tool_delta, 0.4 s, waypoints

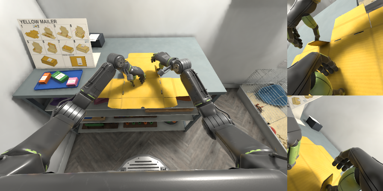R 77 460 581, -23 86 45, -46 -50 73, 47, tips 14 15 124, 21 78 126, 4 77 125, -12 78 122, -28 80 110. L -37 517 475, -3 100 2, -86 -2 -52, 45, tips 15 -16 124, 21 -75 125, 4 -77 125, -12 -78 122, -27 -80 110. Base. Head -1 54. Camera 535, 0 81 59, 100 0 0

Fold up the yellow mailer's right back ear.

R532500539508510490497t501502500i500501500m500500500r500500500l500500500 L501503511497500500505t500500500i500491501m500500500r500500500l500500500 B500500500
